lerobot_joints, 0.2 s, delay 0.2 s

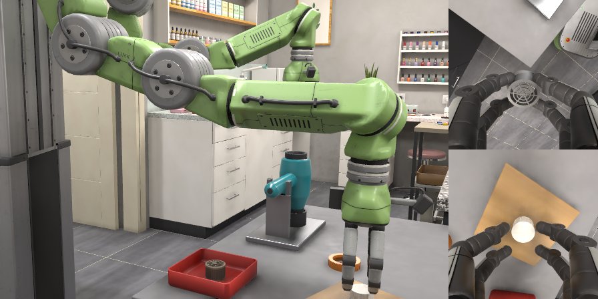R joints 11 26 34 29 145 109 -129, 611 -304 58, -1 0 -100, -13 -99 0, 33, tips 18 -24 147, 18 24 146, -18 24 147, -18 -25 147. L joints 11 -6 87 34 115 154 119, 520 285 242, 0 0 -100, -96 -26 0, 21, tips 19 19 146, 18 -18 146, -18 -17 146, -18 18 146. Torso joints 790. Base. Camera 500 -1017 364, -14 98 -16, 99 14 1
{"right_j1.pos": 11.4, "right_j2.pos": 26.0, "right_j3.pos": 33.8, "right_j4.pos": 29.4, "right_j5.pos": 145.0, "right_j6.pos": 109.0, "right_j7.pos": -129.1, "right_grip.pos": 26, "right_thumb_x.pos": 18.2, "right_thumb_y.pos": -24.4, "right_thumb_z.pos": 146.9, "right_index_x.pos": 18.4, "right_index_y.pos": 24.2, "right_index_z.pos": 146.4, "right_middle_x.pos": -18.4, "right_middle_y.pos": 24.2, "right_middle_z.pos": 146.9, "right_ring_x.pos": -18.4, "right_ring_y.pos": -24.7, "right_ring_z.pos": 146.9, "left_j1.pos": 11.3, "left_j2.pos": -6.1, "left_j3.pos": 87.4, "left_j4.pos": 33.7, "left_j5.pos": 115.1, "left_j6.pos": 153.6, "left_j7.pos": 119.1, "left_grip.pos": 17, "left_thumb_x.pos": 18.8, "left_thumb_y.pos": 19.0, "left_thumb_z.pos": 145.6, "left_index_x.pos": 18.4, "left_index_y.pos": -18.2, "left_index_z.pos": 145.8, "left_middle_x.pos": -18.4, "left_middle_y.pos": -17.4, "left_middle_z.pos": 145.7, "left_ring_x.pos": -18.4, "left_ring_y.pos": 18.3, "left_ring_z.pos": 145.6, "t1.pos": 789.7, "forward.pos": 0.0, "left.pos": 0.0, "turn_left.pos": 0.0}

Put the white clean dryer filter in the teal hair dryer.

{"right_j1.pos": 11.4, "right_j2.pos": 28.1, "right_j3.pos": 29.4, "right_j4.pos": 28.7, "right_j5.pos": 147.4, "right_j6.pos": 104.2, "right_j7.pos": -126.7, "right_grip.pos": 12, "right_thumb_x.pos": 18.2, "right_thumb_y.pos": -15.7, "right_thumb_z.pos": 146.9, "right_index_x.pos": 18.4, "right_index_y.pos": 15.4, "right_index_z.pos": 146.0, "right_middle_x.pos": -18.4, "right_middle_y.pos": 15.9, "right_middle_z.pos": 146.9, "right_ring_x.pos": -18.4, "right_ring_y.pos": -16.4, "right_ring_z.pos": 146.9, "left_j1.pos": 11.3, "left_j2.pos": -6.3, "left_j3.pos": 87.5, "left_j4.pos": 33.7, "left_j5.pos": 115.0, "left_j6.pos": 153.7, "left_j7.pos": 119.0, "left_grip.pos": 5, "left_thumb_x.pos": 17.9, "left_thumb_y.pos": 9.7, "left_thumb_z.pos": 142.1, "left_index_x.pos": 20.4, "left_index_y.pos": -0.2, "left_index_z.pos": 138.8, "left_middle_x.pos": -16.4, "left_middle_y.pos": -2.3, "left_middle_z.pos": 139.7, "left_ring_x.pos": -16.4, "left_ring_y.pos": -0.6, "left_ring_z.pos": 137.6, "t1.pos": 789.7, "forward.pos": 0.0, "left.pos": 0.1, "turn_left.pos": 0.0}
